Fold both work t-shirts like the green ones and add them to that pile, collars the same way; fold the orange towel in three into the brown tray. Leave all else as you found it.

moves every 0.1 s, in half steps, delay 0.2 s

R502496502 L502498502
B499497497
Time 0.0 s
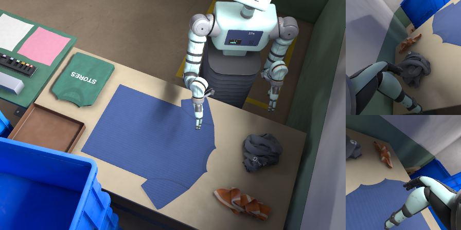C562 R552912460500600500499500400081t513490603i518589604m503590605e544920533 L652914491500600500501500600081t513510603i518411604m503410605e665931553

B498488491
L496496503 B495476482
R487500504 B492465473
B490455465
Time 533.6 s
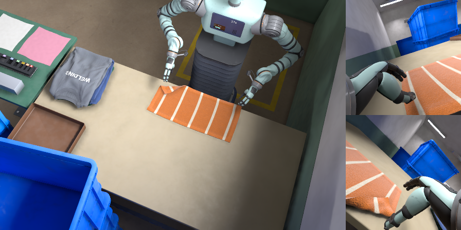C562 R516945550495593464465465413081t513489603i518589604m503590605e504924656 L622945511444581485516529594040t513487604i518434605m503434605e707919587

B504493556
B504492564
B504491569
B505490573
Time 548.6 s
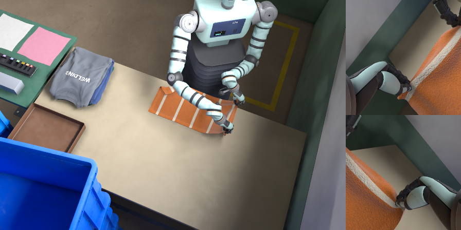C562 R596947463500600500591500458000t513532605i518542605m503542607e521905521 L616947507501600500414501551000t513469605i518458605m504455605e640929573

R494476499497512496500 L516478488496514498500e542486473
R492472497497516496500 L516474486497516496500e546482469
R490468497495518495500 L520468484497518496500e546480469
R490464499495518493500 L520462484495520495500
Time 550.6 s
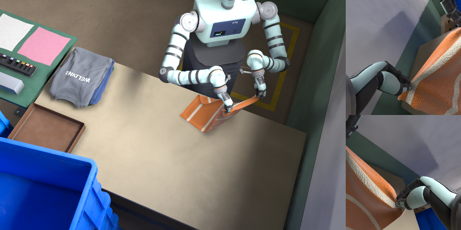C562 R587889464509598482546480413000t513532605i518541605m503542607e510887515 L631889487509598482460520589000t513468605i518459605m504455605e671896545

R501422508498508500500 L509422495498506500500e530414488
R499422508496508500500 L507422495498506500500e527416495
R499422510496510500500 L507422495498508500500e524418501
R501422510498510500500 L509422495498506500500e520422504
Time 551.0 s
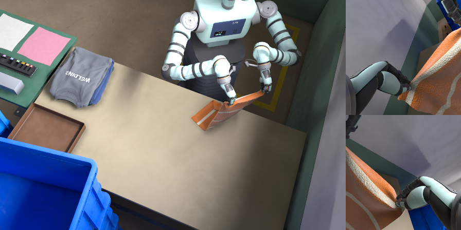C562 R587870466508597479538478410000t513532605i518541605m503542607e514872510 L633871484508598480466522591000t513468604i518459605m504455605e680870540

R503424510498508500500 L509424495498506500500e508432503
R503426508498508500500 L509426495498506500500
R501430508498508500500 L509430495496506500500
R501438508498508500500 L504438497496506500500
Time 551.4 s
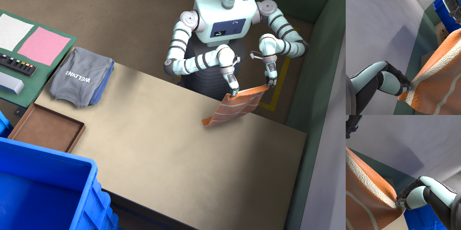C562 R588856467507597477532476408000t512532605i518541605m503542607e516862509 L634856482508597478470523593000t513468604i518459605m504455605e683857541

R501444508498506500500 L504444499498504500500
R499448508498506498500 L504450499498504500500
R499454506498506500500 L504454500498504500500
R501462506498504500500 L502462502
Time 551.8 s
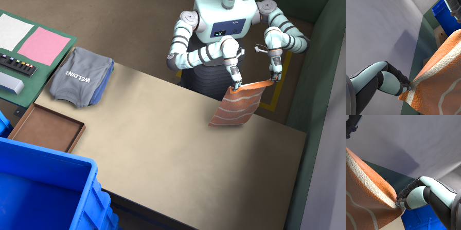C562 R588843468506597476527475407000t512532605i518541605m503542607e519851509 L635843481507597476474525593000t513468604i518459605m504455605e681849541

R501468506e514488500 L502470502498502500500e490494497
R501476506498502500500 L502476502e489502495
R500486504 L502484502e492500497
Le500502500
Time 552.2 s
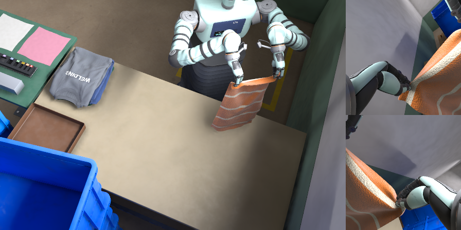C562 R588836469506597475524474406000t512532605i518541605m503542607e521845510 L635836481506597475476525594000t513468604i518459605m504455605e679845541

hold
L500498504500502500500
hold
L501498504500500500500
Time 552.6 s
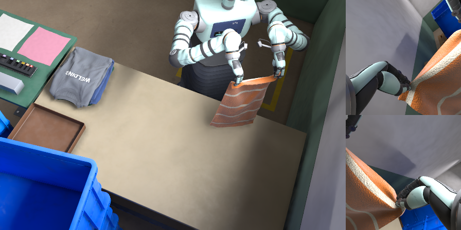C562 R588835469506597475524474406000t512532605i518541605m503542607e522844510 L636835480506597475476526594000t513468604i518459605m504455605e679845540

hold
hold
hold
hold
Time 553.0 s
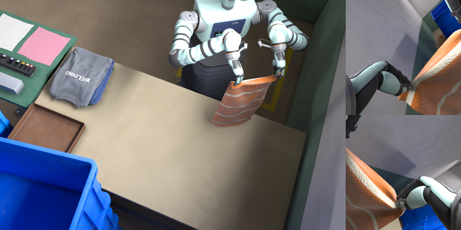C562 R588835469506596474524474406000t512532605i518541605m503542607e522844510 L636835480506597475477526594000t513468604i518459605m504455605e679845540

B500500497
B502500488
B503499475
B504499461
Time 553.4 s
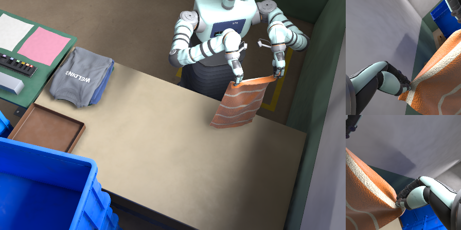C562 R587835469506596474523474406000t512532605i518541605m503542607e521844510 L635835480506597475477526594000t513468604i518459605m504455605e678845540

R496498500 B506499450
B508498441
B508498434
B508498429
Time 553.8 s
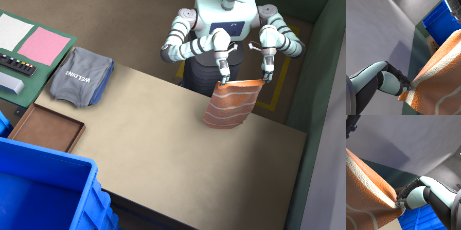C562 R569835468502596474510474404000t512532605i518541605m503542607e511844516 L618835473503597474490526596000t513468604i518459605m504455605e670845529

B509498426
B509498426
B508498430
B507498436
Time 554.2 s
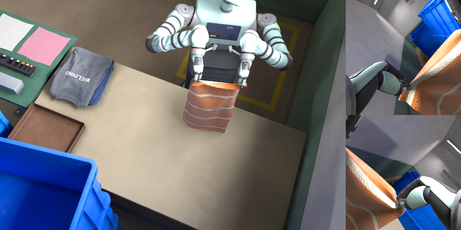C562 R539835472497596474489474404000t512532605i518541605m503543607e493844531 L587835466497597475511526596000t513468604i518459605m504455605e651845509

B507498443
Li497519490 B506499453
B504499465
B502499478
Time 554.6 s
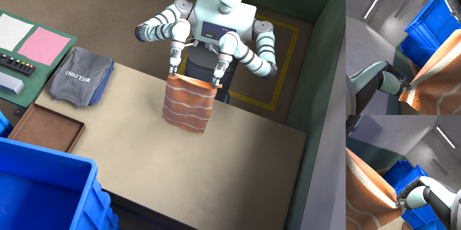C562 R513835481492596475471474408000t512532605i518541605m503543607e479844548 L560835466493597475529526592000t513468604i518459605m504455605e630845495

hold
hold
hold
hold
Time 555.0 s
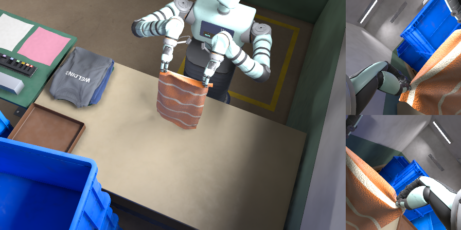C562 R506835484491596476466474410000t512532605i518541604m503543607e475844555 L552835467491597476534526591000t513468604i518459605m504455605e622845491

hold
hold
hold
hold
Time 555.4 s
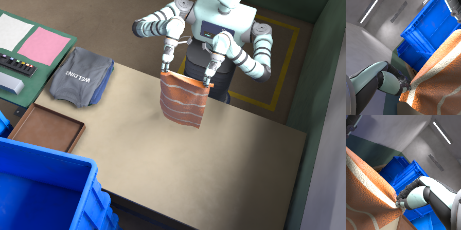C562 R507835484490596476466474410000t512532605i518541604m503543607e475844555 L553835467491597476534526591000t513468604i518459605m504455605e622845492

hold
hold
hold
hold
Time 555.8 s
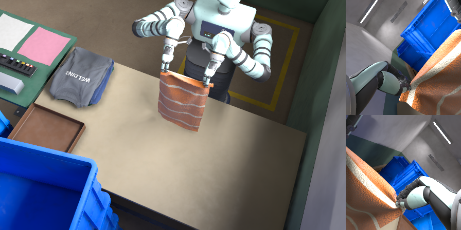C562 R507835484490596476466474410000t512532605i518541604m503543607e475844555 L553835467491597476534526591000t513468604i518459605m504455605e622845492

hold
hold
hold
hold
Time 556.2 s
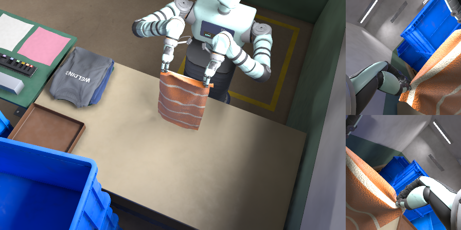C562 R507835484490597476466474410000t512532605i518541604m503543607e475844555 L553835467491597476534526591000t513468604i518459605m504455605e622845492

hold
hold
hold
hold
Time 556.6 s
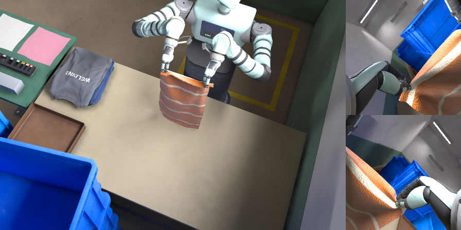C562 R507835484490596476466474410000t512532605i518541604m503543607e475844555 L553835467491597476534526591000t513468604i518459605m504455605e622845492

hold
hold
hold
hold
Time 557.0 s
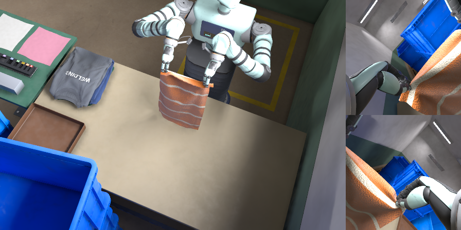C562 R507835484490596476466474410000t512532605i518541604m503543607e475844555 L553835467491597476534526591000t513468604i518459605m504455605e622845492

hold
hold
hold
hold
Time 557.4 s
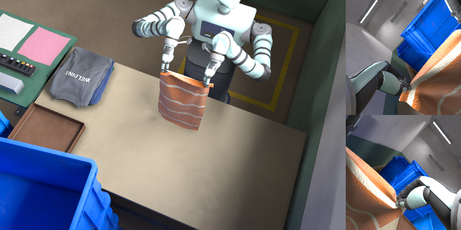C562 R507835484490596476466474410000t512532605i518541604m503543607e475844555 L553835467491597476534526591000t513468604i518459605m504455605e622845492

hold
hold
hold
R500498496 L500498496
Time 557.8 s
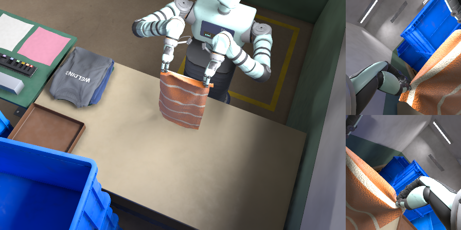C562 R507835484490596476466474410000t512532605i518541604m503543607e475844555 L553835467491597476534526591000t513468604i518459605m504455605e622845492

R499498490 L499498488
R498498484 L498496482
R496496479498502502500 L496496479498502502500
R495496477 L495496477
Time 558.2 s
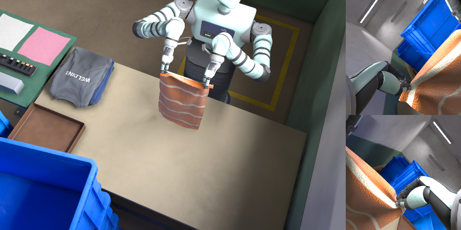C562 R506835481491597476466474410000t512532605i518541604m503543607e477845554 L552835464491597476534525591000t513468604i518459605m504455605e621846492

R495496477 L495496475
R493496475498500502500 L495496471496500501500
R492498471496500501500 L494496469
R490498467496502501500 L492498465496502501500
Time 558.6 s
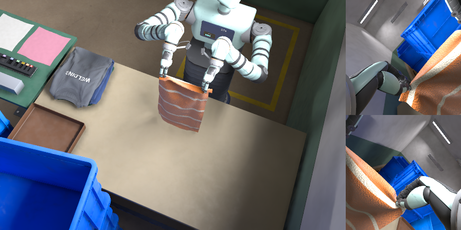C562 R505835476490596475466473410000t512532605i518541604m503543607e479845552 L550835458490596475534527590000t513468604i518459605m504455605e619847492

R489498462 L491498461
R489498460498502502500 L489496458496502501500
R487498458496502501500 L487496456
R483498456494502501500 L486498454496502503500
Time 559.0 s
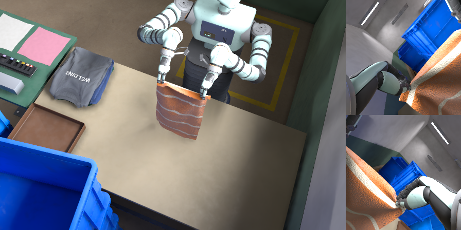C562 R502835468489596473465471411000t512532605i518541605m503543607e482846549 L548835449490596473535529589000t513468604i518459605m504455605e617848492

R480500451494500503500 L482500449494502503500t504470485
R475508442494500503500 L477508443492500503500
R473518438492500503500 L475516439492500503500
R480524449492500503500 L480522449492500503500
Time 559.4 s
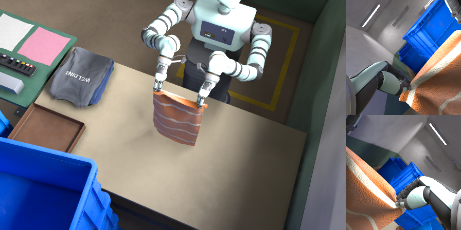C562 R498836454488595470465468412000t512532605i518541605m503543607e489845544 L543836436488595470535532588000t513468605i518459605m504455605e612846494

R486530468492500503500 L488530468492500503500
R497538496496500501500 L499538494
R506544517500500500500 L508544517500500502500
R512552532502500500500 L514552532504500500500
